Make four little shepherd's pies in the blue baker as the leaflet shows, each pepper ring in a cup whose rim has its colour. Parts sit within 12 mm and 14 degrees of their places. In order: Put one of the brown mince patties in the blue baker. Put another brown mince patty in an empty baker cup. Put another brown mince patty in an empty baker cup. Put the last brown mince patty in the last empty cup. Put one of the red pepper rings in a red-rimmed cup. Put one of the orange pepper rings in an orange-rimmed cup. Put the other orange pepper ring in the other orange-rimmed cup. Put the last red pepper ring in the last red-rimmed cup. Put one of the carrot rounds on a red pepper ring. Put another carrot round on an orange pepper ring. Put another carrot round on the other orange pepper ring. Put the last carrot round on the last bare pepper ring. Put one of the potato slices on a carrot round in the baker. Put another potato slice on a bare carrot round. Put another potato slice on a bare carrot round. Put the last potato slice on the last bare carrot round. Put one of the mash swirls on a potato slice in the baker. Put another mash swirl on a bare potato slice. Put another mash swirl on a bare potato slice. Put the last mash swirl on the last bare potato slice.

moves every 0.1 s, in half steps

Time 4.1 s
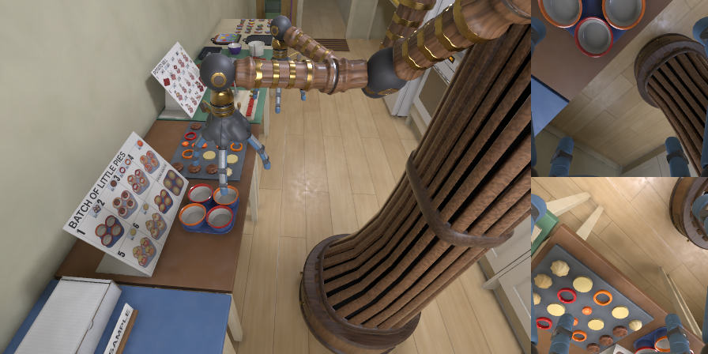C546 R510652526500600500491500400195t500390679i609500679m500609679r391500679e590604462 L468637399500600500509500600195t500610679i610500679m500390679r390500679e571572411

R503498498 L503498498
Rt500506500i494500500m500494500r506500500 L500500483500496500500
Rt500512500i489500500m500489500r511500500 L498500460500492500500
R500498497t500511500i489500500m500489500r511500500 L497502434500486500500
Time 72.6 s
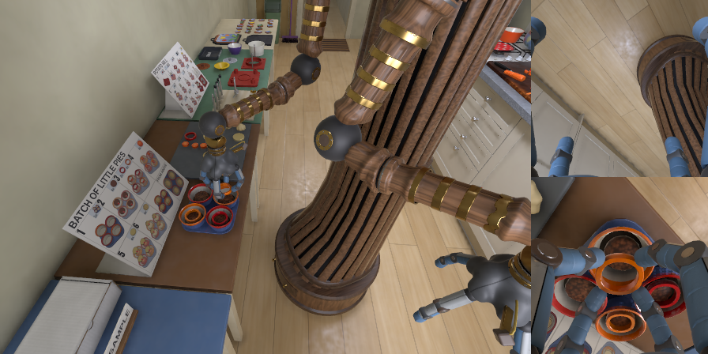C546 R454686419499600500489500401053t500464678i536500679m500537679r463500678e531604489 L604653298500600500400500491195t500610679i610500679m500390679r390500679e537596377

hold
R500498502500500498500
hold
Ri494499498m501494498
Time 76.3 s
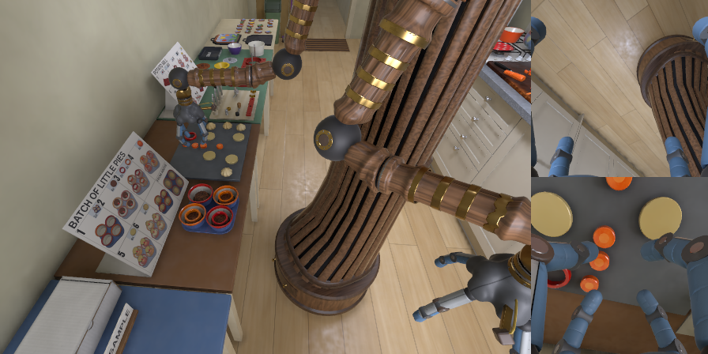C546 R411686499500600499442500418072t500454679i546500679m500546679r454500679e514602496 L603653298500600500400500491195t500610679i610500679m500390679r390500679e538596377

R454506588502518502500
R457510583500518500500e442482525
R462512576500516500500
R471510560502514502500
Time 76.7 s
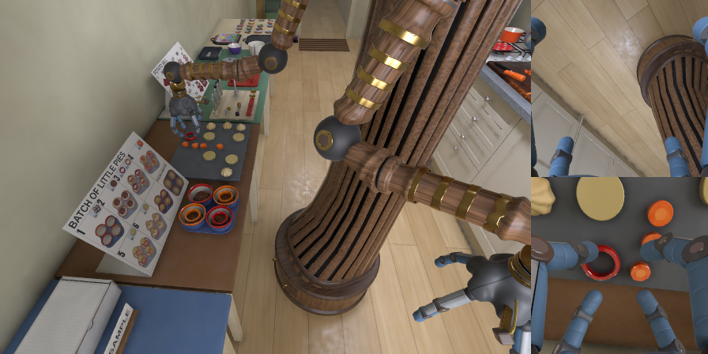C546 R400689518501600499432500427072t500454679i546500679m500546679r454500679e501598501 L603653298500600500400500491195t500610679i610500679m500390679r390500679e538596377

R479508541502510502500
R490504522
hold
hold
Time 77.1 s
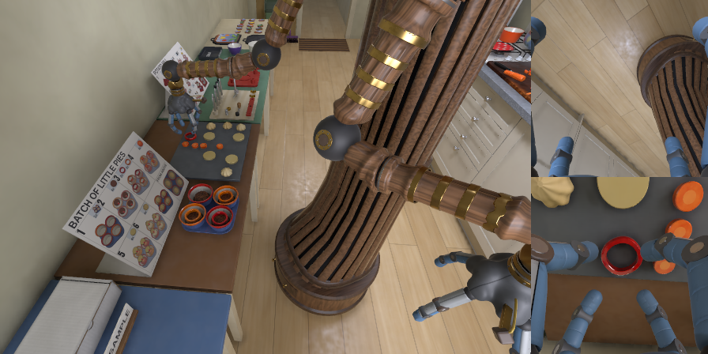C546 R397690524500600500429500430072t500454679i546500679m500546679r454500679e497596503 L603653298500600500400500491195t500610679i610500679m500390679r390500679e538596377

hold
hold
hold
hold
R502498498
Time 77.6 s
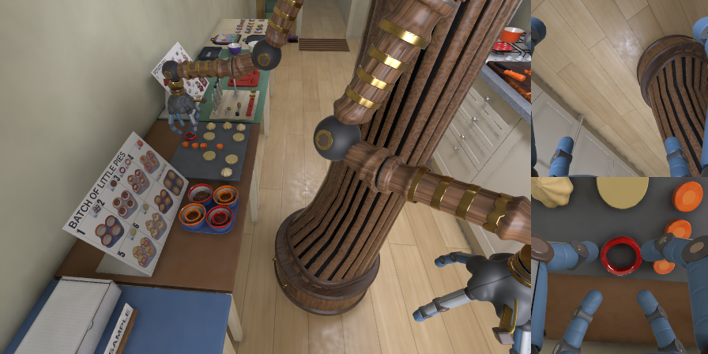C546 R397690523500600500429500430072t500454679i546500679m500546679r454500679e497596502 L603653298500600500400500491195t500610679i610500679m500390679r390500679e538596377

hold
hold
hold
R506518499
R507536497
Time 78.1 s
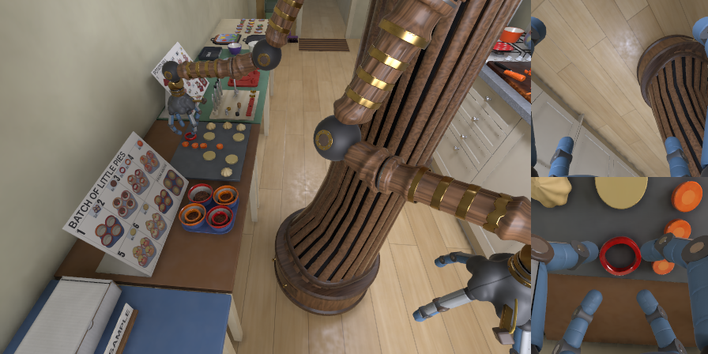C546 R398692523500600500429500430072t500454679i546500679m500546679r454500679e497596502 L604653298500600500400500491195t500610679i610500679m500390679r390500679e538596377

R506540497
R502536500
R502528500
R502514500
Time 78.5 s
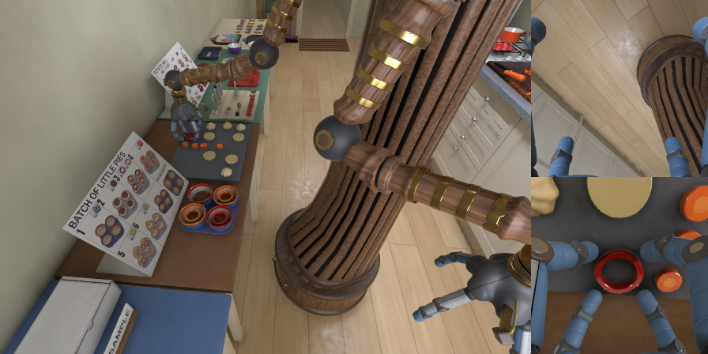C546 R398700523500600500429500430072t500454679i546500679m500546679r454500679e494595503 L603653298500600500400500491195t500610679i610500679m500390679r390500679e538596377

R502504500
hold
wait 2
Rt500502500i497500500m500498500r502500500
Rt500505500i495500500m500495500r504500500
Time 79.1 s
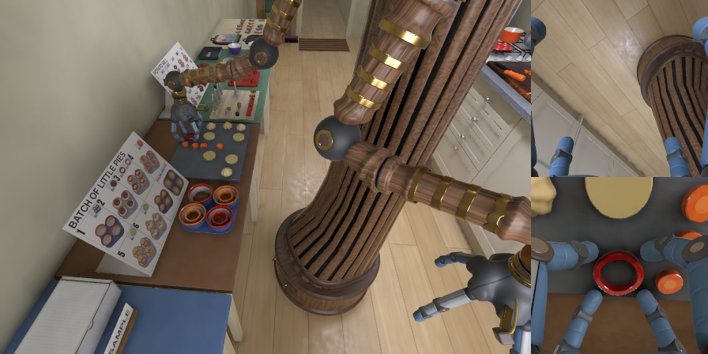C546 R398701523500600500429500430071t500454679i545500679m500545679r455500679e494595503 L604653298500600500400500491195t500610679i610500679m500390679r390500679e538596377

hold
Rt500505500i495500500m500495500r504500500
Rt500505500i495500500m500495500r504500500
Rt500505500i495500500m500495500r504500500
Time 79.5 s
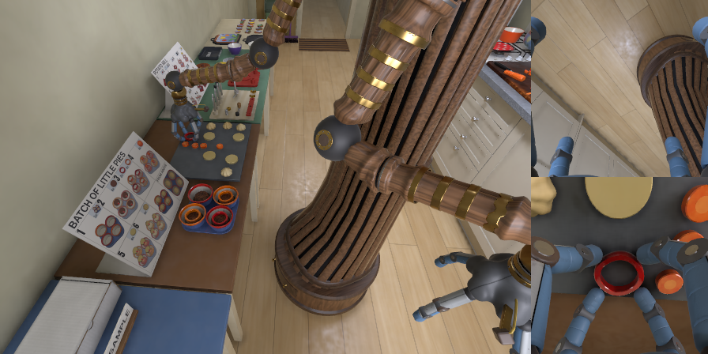C546 R398701523500600500429500430061t500460679i540500679m500540679r459500679e494595503 L603653298500600500400500491195t500610679i610500679m500390679r390500679e538596377

Rt500505500i495500500m500495500r504500500
Rt500499500i500501500m500501500r504500500
Rt500502499i497500499m500497499r502500499
Rt500505498i493500497m500492497r506500498
R502500502t500506498i492500497m500491497r506500497
R502490502i492500497
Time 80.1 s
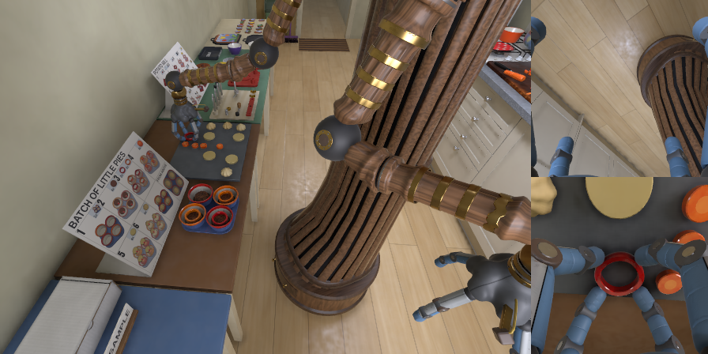C546 R398701523500600500429500430055t500463679i537500679m500538679r462500678e494595503 L603653298500600500400500491195t500610679i610500679m500390679r390500679e537596377

R502476500
R502454500r506500498
R505438493
R514438467
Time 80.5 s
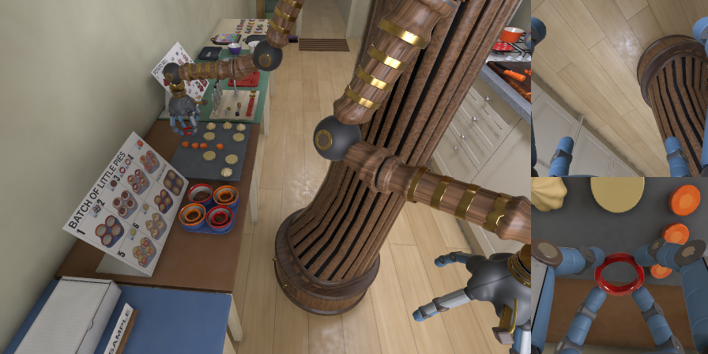C546 R398690521500600500429500430054t500463679i537500678m500537679r462500678e498597502 L603653298500600500400500491195t500610679i610500679m500390679r390500679e538596377

R521450437
R528472413
R532490402500498500500
R534500400500496500500
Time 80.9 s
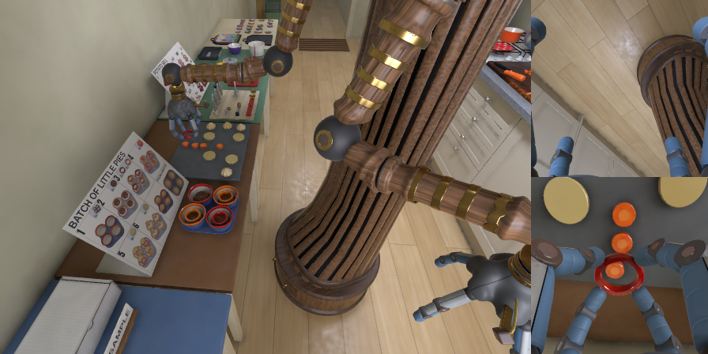C546 R404685502499600501430500429054t500463679i537500678m500537679r463500678e507600497 L604653298500600500400500491195t500610679i610500679m500390679r390500679e537596377

R534502400498496498500
R532500400498496498500
R532500400
R532500400498496500500
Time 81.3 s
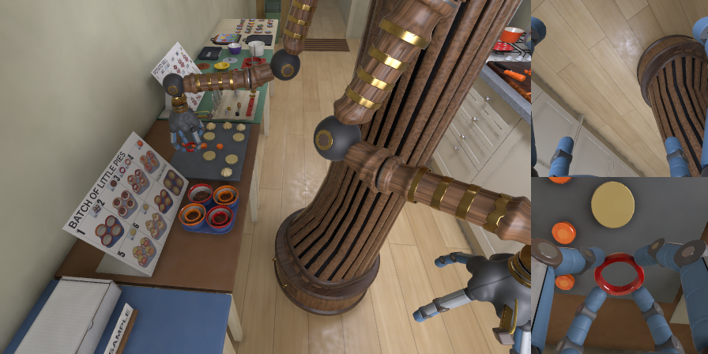C546 R411685480500600500431500427054t500463679i537500678m500537678r463500678e514602493 L603653298500600500400500491195t500610679i610500679m500390679r390500679e537596377

R532502400
R532500402500496500500
R532500402
R532500402498496498500
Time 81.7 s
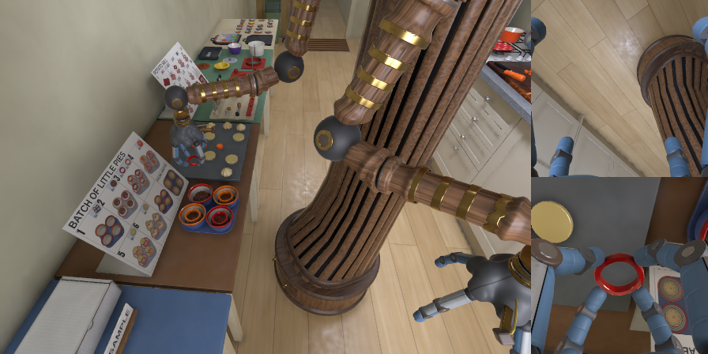C546 R418685457500600501433500426054t500463679i537500678m500537678r463500678e517602490 L604653298500600500400500491195t500610679i610500679m500390679r390500679e537596377

R532500402498496498500
R532500402498496500500
R531500405498496500500
R530498409
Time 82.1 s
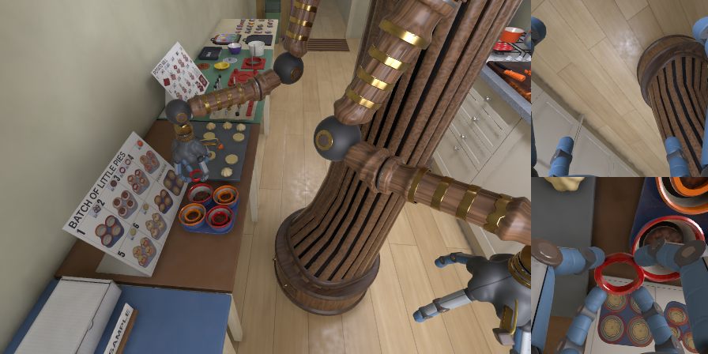C546 R425686435500600500435500424054t500463679i537500678m500537678r463500678e516602486 L604653298500600500400500491195t500610679i610500679m500390679r390500679e537596377

R527498418498496500500
R522500435
R516500454
R510498476
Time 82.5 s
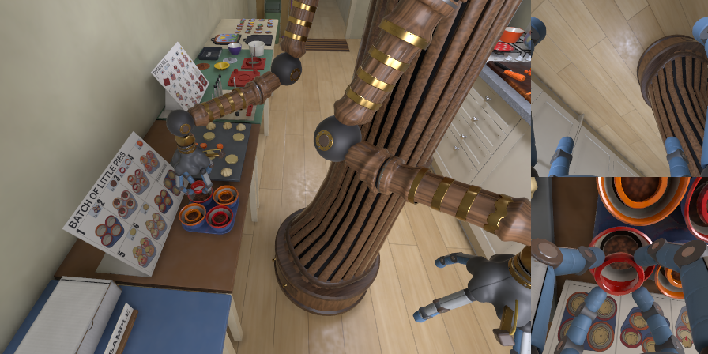C546 R429686422500600500437500423054t500463679i537500678m500537678r463500678e514601482 L604653298500600500400500491195t500610679i610500679m500390679r390500679e537596377

hold
hold
hold
hold
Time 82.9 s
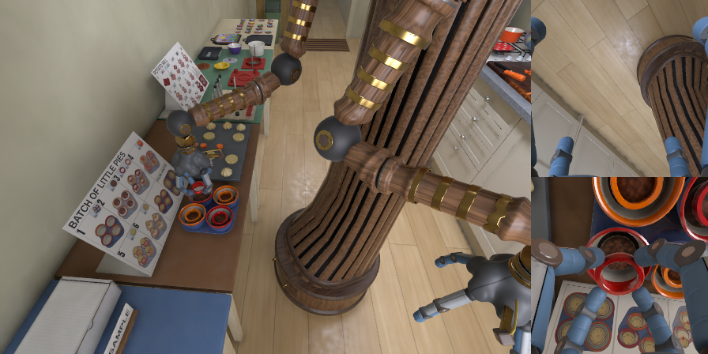C546 R429686422500600500437500423054t500463679i537500678m500537678r463500678e514601482 L604653298500600500400500491195t500610679i610500679m500390679r390500679e537596377

hold
R499498504
R499498506
hold
hold
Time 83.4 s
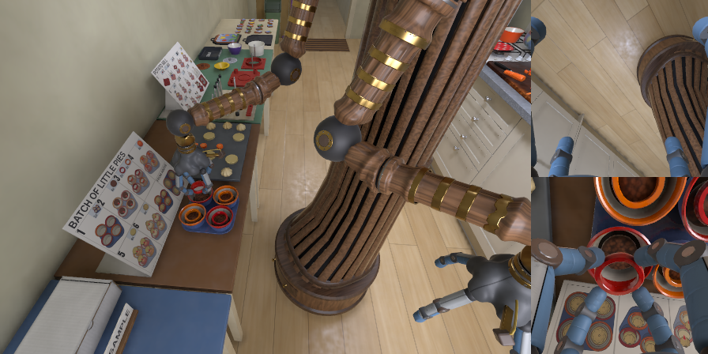C546 R429686422500600500437500423054t500463679i537500678m500537678r463500678e514601482 L604653298500600500400500491195t500610679i610500679m500390679r390500679e538596377

hold
R502520502
R500538502
R500534502
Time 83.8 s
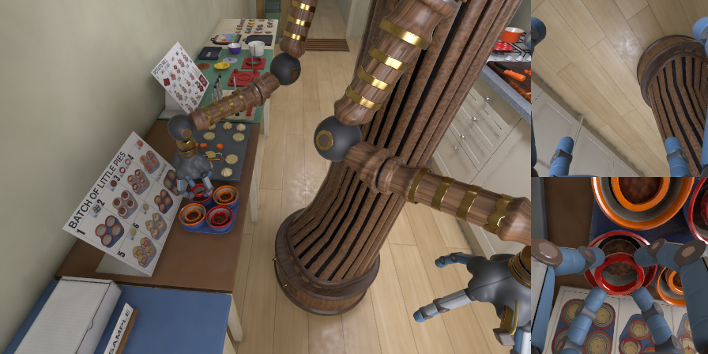C546 R429691422500600500437500423054t500463679i537500678m500537678r463500678e513601482 L604653298500600500400500491195t500610679i610500679m500390679r390500679e538596377

R500520502
R502510502
hold
hold
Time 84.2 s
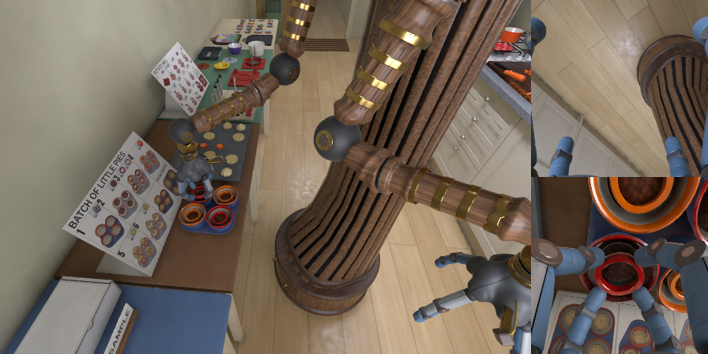C546 R429693422500600500437500423054t500463679i537500678m500537678r463500678e512601481 L604653298500600500400500491195t500610679i610500679m500390679r390500679e538596377

hold
R500496502t500503499i497500499m500497499r503499499
Rt500499500i499500500m500499500r501500500
R500494502i501500500m500501500r499500500
R501490504t500498500i502500500m500502500r498500500
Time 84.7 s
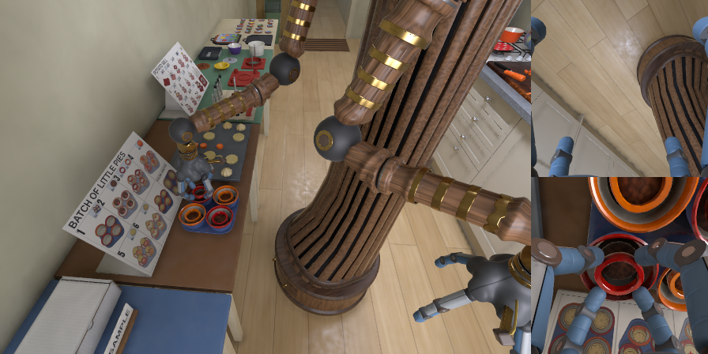C546 R429693422500600500437500423056t500462679i538499679m500538679r462500678e512601481 L604653298500600500400500491195t500610679i610500679m500390679r390500679e538596377

R503486504t500498500i502500500m500502500r497500500
R503482504t500497500i503500500m500503500r497500500
R498474513t500494500i506500500m500506500r494500500
R493470530m500506500
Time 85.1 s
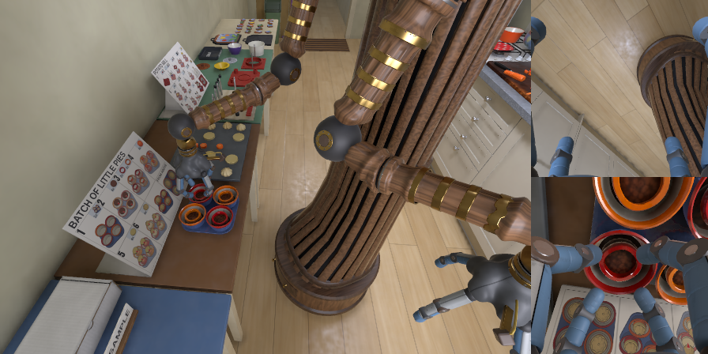C546 R429689423500600500437499423063t500458679i541499679m500541679r458500678e514601482 L604653298500600500400500491195t500610679i610500679m500390679r390500679e538596377

R488478555500504500500t500496500i504501500
R484492576500508500500
R481498591500510498500i501500500
R477498596500512500500i501500500
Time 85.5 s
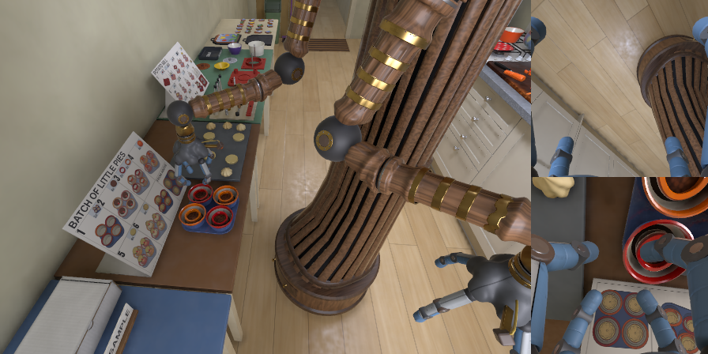C546 R425686438500600499433500426071t500454679i545500679m500545679r455500678e517602486 L604653298500600500400500491195t500610679i610500679m500390679r390500679e538596377

R473500595500512500500
R471500595502512500500
R465498594502512500500
R462498591502510500500
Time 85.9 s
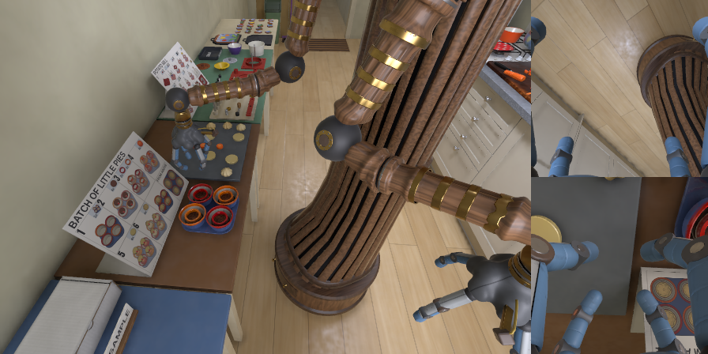C546 R418686459500600499426500432072t500454679i546500679m500546679r455500678e517603490 L604653298500600500400500491195t500610679i610500679m500390679r390500679e538596377

R460500589502510502500
R460500589500512502500
R458498589500512500500
R458498589502512500500
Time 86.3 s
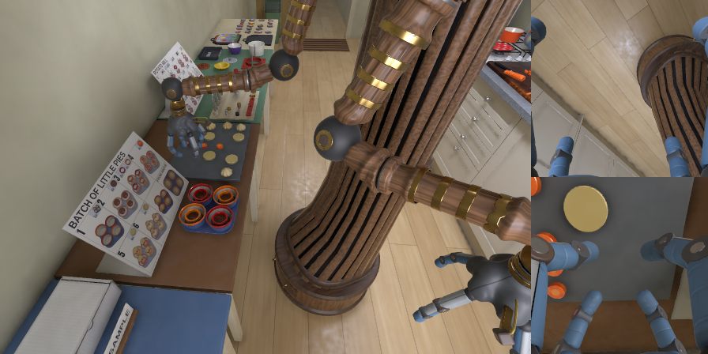C546 R409686479500600499421500439072t500454679i546500679m500546679r455500678e511601492 L604653298500600500400500491195t500610679i610500679m500390679r390500679e538596377

R460504589502512502500
R459506587500512502500
R460508581500510502500
R465512574502510500500
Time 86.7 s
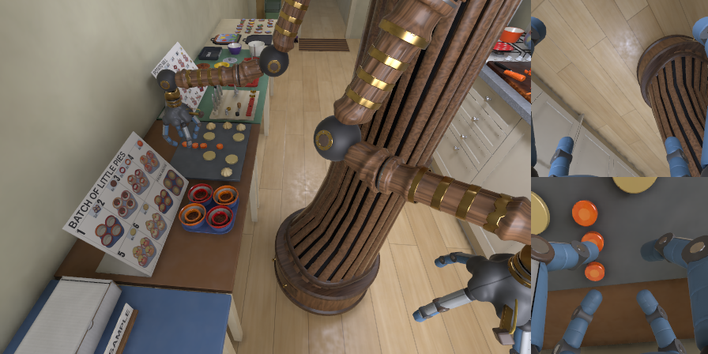C546 R399688498500600499416500446072t500454679i546500679m500546679r455500678e502598495 L603653298500600500400500491195t500610679i610500679m500390679r390500679e538596377

R475512560502510500500
R481508542500508502500
R492502522
R499498506
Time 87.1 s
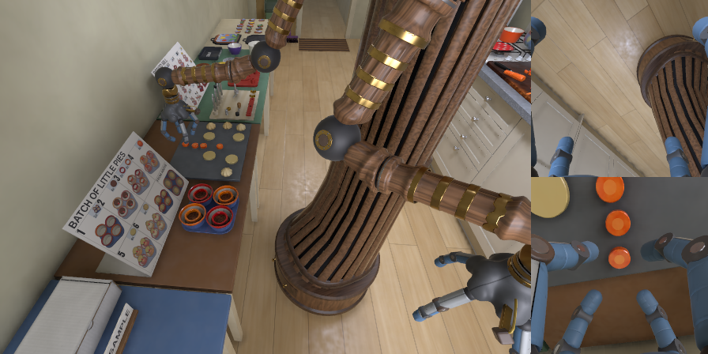C546 R395690507500600499413500451072t500454679i546500679m500546679r454500678e496596498 L603653298500600500400500491195t500610679i610500679m500390679r390500679e538596377

hold
hold
hold
hold
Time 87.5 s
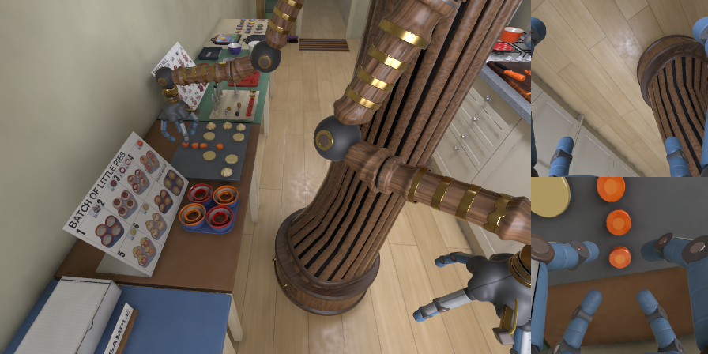C546 R395690507500600500413500451072t500454679i546500679m500546679r454500678e496596498 L604653298500600500400500491195t500610679i610500679m500390679r390500679e538596377

hold
R502498498
hold
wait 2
Rt500506500i494500500m500494500r504500501
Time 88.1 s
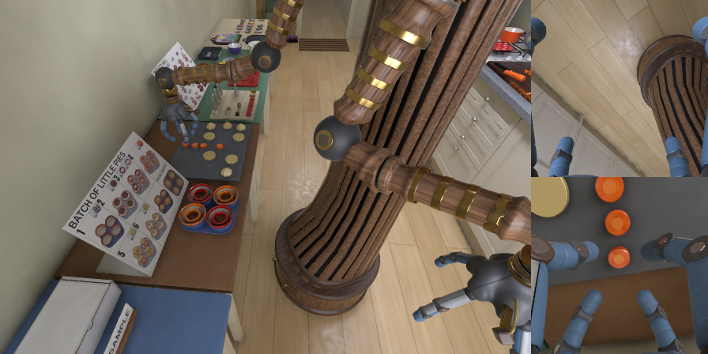C546 R395690507500600500413500451071t500455679i546500679m500545679r455500678e496596498 L603653298500600500400500491195t500610679i610500679m500390679r390500679e538596377

Rt500511500i489500500m500489500r510500501
Rt500512500i488500500m500488500r511500500
Rt500502499i497500499m500497499r503500499
Rt500505498i492500497m500492497r508500497
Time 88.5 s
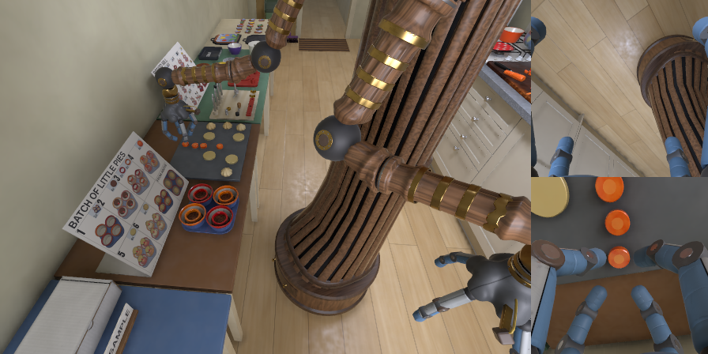C546 R395690507500600500413500451051t500464678i535500678m500535678r463500678e496596498 L603653298500600500400500491195t500610679i610500679m500390679r390500679e538596377

Rt500502500i497500500m500497500r504500500
Rt500503499i496500499m500496499r504500499
Rt500503499i496500498m500495498r504500498
Rt500500501i500500501m500500501r500500501
Rt500500501i499500500m500499500r501500500
Rt500502499i496500499m500497499r504500499
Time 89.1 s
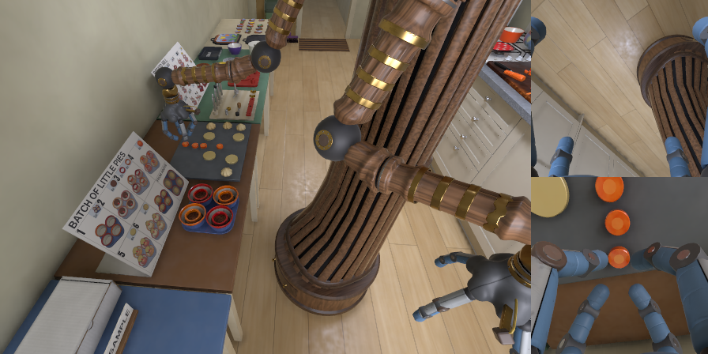C546 R395690507500600500413500451043t500468678i531500678m500530678r469500678e496596498 L603653298500600500400500491195t500610679i610500679m500390679r390500679e538596377

Rt500500501i501500501m500502501r500500501
R502510502t500499501
R502528500m500503502r497500502
R502538500
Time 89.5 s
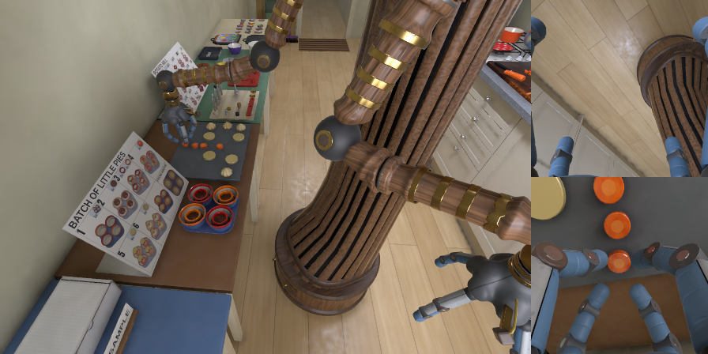C546 R395694507500600500413500451045t500468679i531500679m500532679r468500679e495596498 L604653298500600500400500491195t500610679i610500679m500390679r390500679e538596377

R502540500
R502532502
R502520502
R502510500
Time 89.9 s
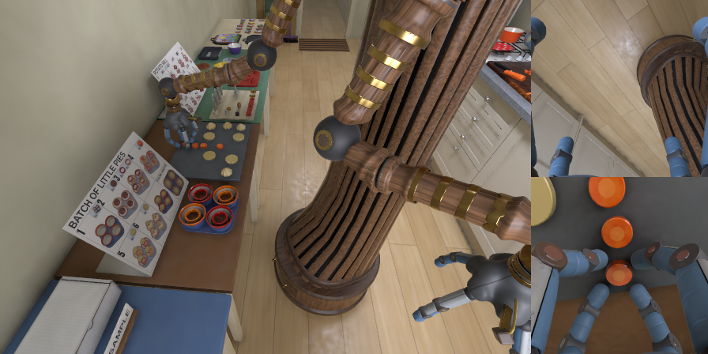C546 R395701507500600500413500451045t500468679i532500679m500532679r468500679e493595498 L603653298500600500400500491195t500610679i610500679m500390679r390500679e538596377

hold
hold
hold
Rt500503500i498500500m500497500r503500500
R504502499500500500500t500505500i495500500m500495500r505500500
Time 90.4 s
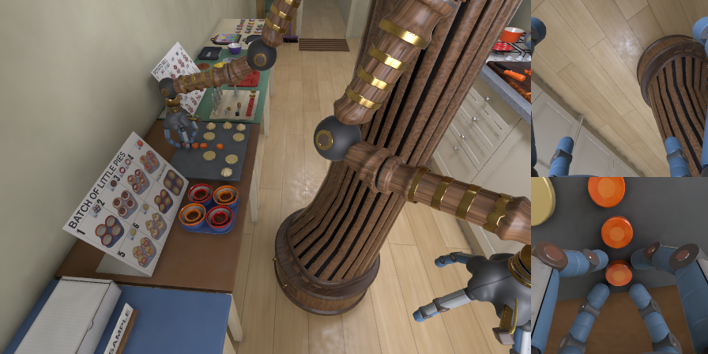C546 R395701507500600500413500451042t500469679i531500679m500531679r469500679e492594498 L604653298500600500400500491195t500610679i610500679m500390679r390500679e538596377

Rt500505500m500495500
Rt500505500i495500500m500495500r505500500
Rt500505500i495500500m500495500r505500500
R502502502t500505500i495500500m500495500r505500500
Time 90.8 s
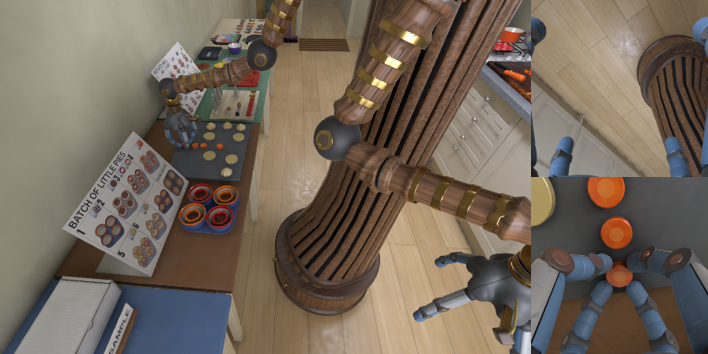C546 R395701507500600500413500451029t500476679i525500679m500525679r475500679e492595498 L604653298500600500400500491195t500610679i610500679m500390679r390500679e538596377

Rt500505500i495500500m500495500r505500500
Rt500500499i498500500m500499500r505500500
Rt500502498i496500498m500496498r504500498
Rt500506497i492500496m500492496r507500496
R504500499t500506498
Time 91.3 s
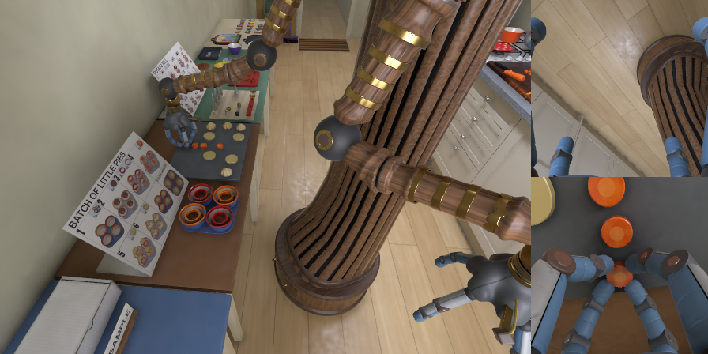C546 R394701507500600500413500451026t500477678i523500679m500523679r478500679e492594498 L604653298500600500400500491195t500610679i610500679m500390679r390500679e538596377

R504490499
R504476501
R502456502
R505440495
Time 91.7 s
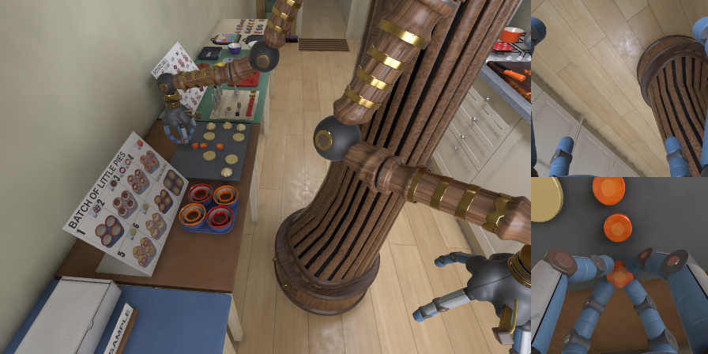C546 R395694507500600500413500451026t500478679i523500679m500523679r478500679e495596498 L603653298500600500400500491195t500610679i610500679m500390679r390500679e538596377

R517438470
R530448443
R540470421
R546490410
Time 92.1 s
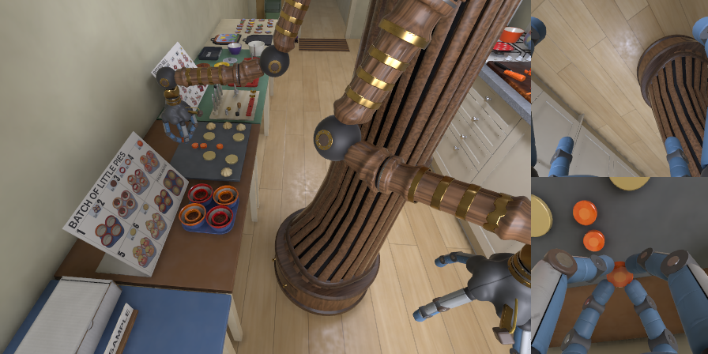C546 R402685493500600500413500451026t500478679i523500679m500523679r478500679e504599495 L604653298500600500400500491195t500610679i610500679m500390679r390500679e538596377

R548500408
R548502408
R548502408
R548500410
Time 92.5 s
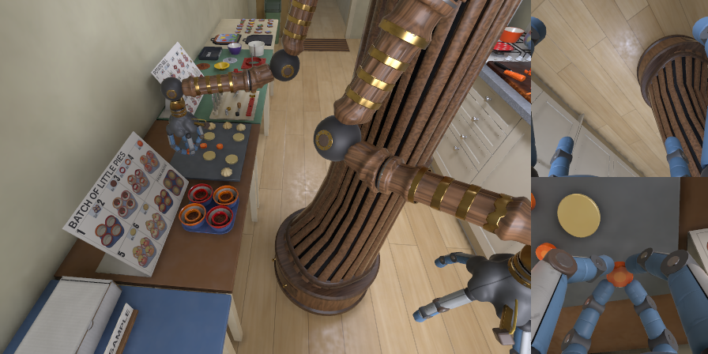C546 R412685473500600500413500451026t500478679i523500679m500523679r478500679e513602491 L604653298500600500400500491195t500610679i610500679m500390679r390500679e537596377

R548500410
R548500408
R548500408
R548502410
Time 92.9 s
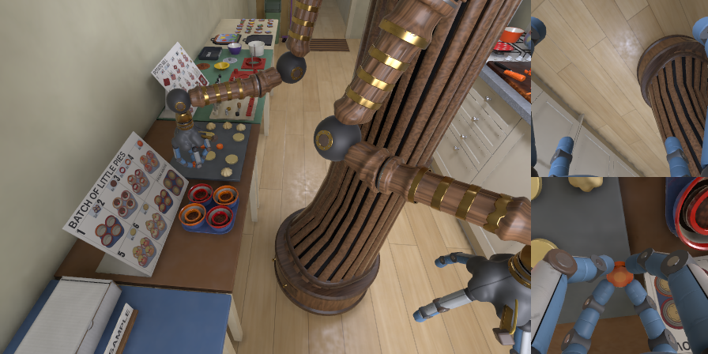C546 R422685452500600501413500451026t500478679i523500679m500523679r478500679e519603489 L604653298500600500400500491195t500610679i610500679m500390679r390500679e537596377

R546500412
R546500410
R546500410
R546500412
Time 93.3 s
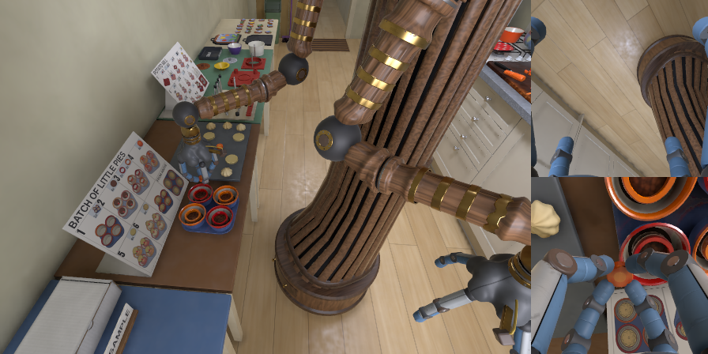C546 R432686432500600501413500451026t500478679i523500679m500523679r478500679e520603486 L604653298500600500400500491195t500610679i610500679m500390679r390500679e537596377

R546498412
R546498410
R546500410
R546500412
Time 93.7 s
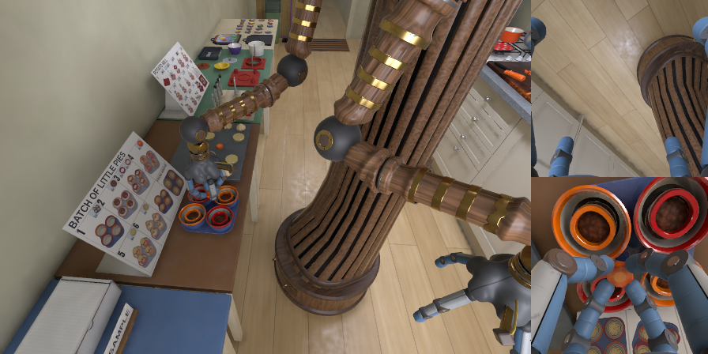C546 R442686411500600501413500451026t500478679i523500679m500523679r478500679e519602482 L604653298500600500400500491195t500610679i610500679m500390679r390500679e537596377

R543498417
R540500423
R534500441
R525498459
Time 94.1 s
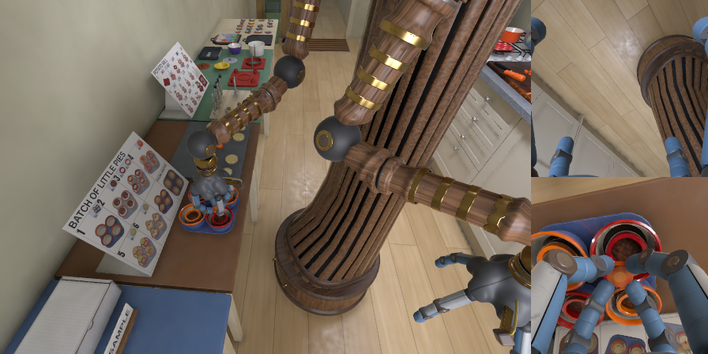C546 R449686396500600501413500451026t500478679i523500679m500523679r478500679e516601475 L604653298500600500400500491195t500610679i610500679m500390679r390500679e537596377

R513498481
hold
R500498502
hold
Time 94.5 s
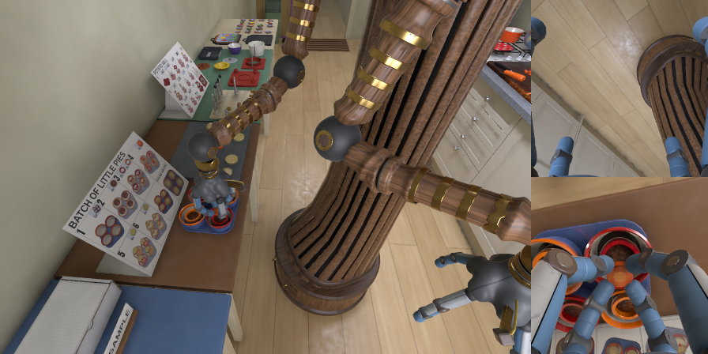C546 R451686393500600500413500451026t500478679i523500679m500523679r478500679e515600474 L604653298500600500400500491195t500610679i610500679m500390679r390500679e537596377

R500502502
R499520504
R499538504
R501534504
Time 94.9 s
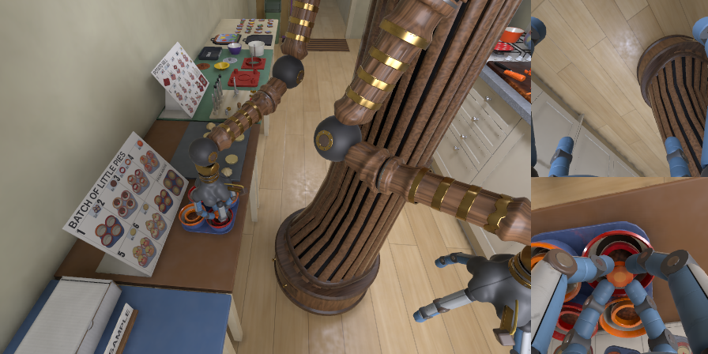C546 R451691394500600500413500451026t500478679i523500679m500523679r478500679e515600474 L604653298500600500400500491195t500610679i610500679m500390679r390500679e537596377

R503520504
R503508504
hold
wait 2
R500500502
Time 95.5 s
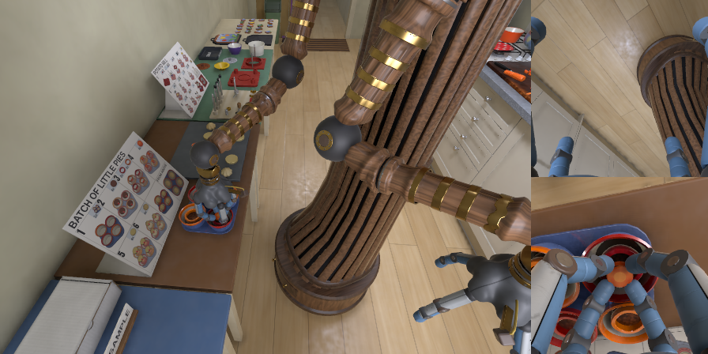C546 R451694394500600500413500451026t500478679i523500679m500523679r478500679e514600473 L604653298500600500400500491195t500610679i610500679m500390679r390500679e537596377

Rt500502499i496500498m500496498r503500498
R500496502t500501500i499500500m500499500r501500500
R502492502t500499500i501500500m500501500r499500500
R503492504t500498500i502500500m500502500r498500500
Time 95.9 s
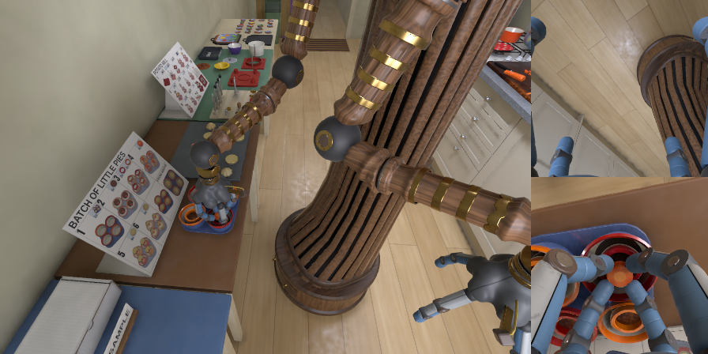C546 R451693394500600500413500451028t500477679i524500679m500524679r476500679e515600473 L604653298500600500400500491195t500610679i610500679m500390679r390500679e537596377

R501490504t500498500i502500500m500502500r498500500
R500484502t500497500i503500500m500503500r497500500
R500476508t500493500i507500500m500507500r492500500
R500468520t500493500
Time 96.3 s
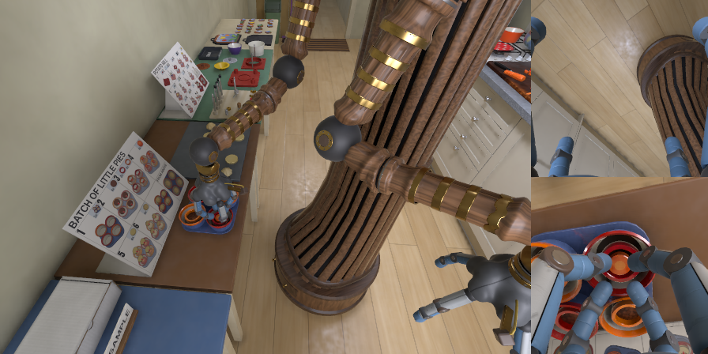C546 R451690394500600500413500451035t500473679i528500679m500527679r473500679e515600474 L604653298500600500400500491195t500610679i610500679m500390679r390500679e537596377

R496472542
R493484571500502500500
R489494594
R489498604502502500500
